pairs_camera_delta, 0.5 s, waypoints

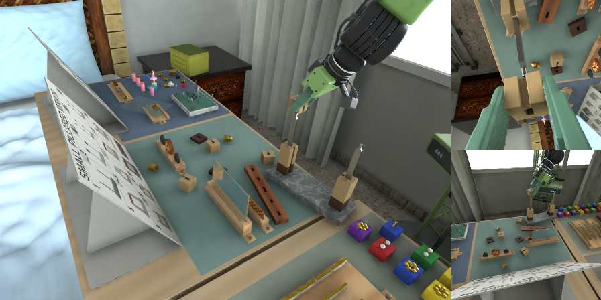R 189 -111 752, -38 45 81, -75 37 -55, 34. Base. Camera 585, 4 -81 -59

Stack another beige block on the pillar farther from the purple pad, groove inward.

position x=-2 y=+39 z=+28 rotation rx=+0.3 ry=-0.4 rz=+0.0 grip=-34 | base forward=+0 left=+0 turn_left=+0.0
